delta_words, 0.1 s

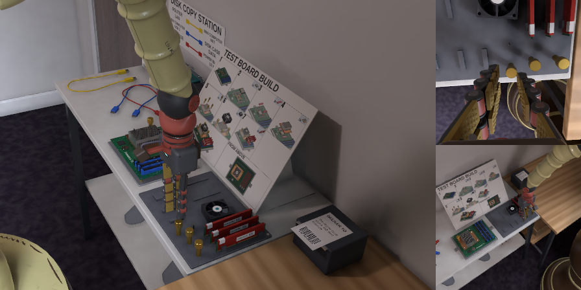R -57 749 878, 0 100 0, 48 0 -88, 24. Camera 830, 2 55 83, 100 -4 0

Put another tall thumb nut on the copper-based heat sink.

R right 2 down 7 near 5 ccw 1
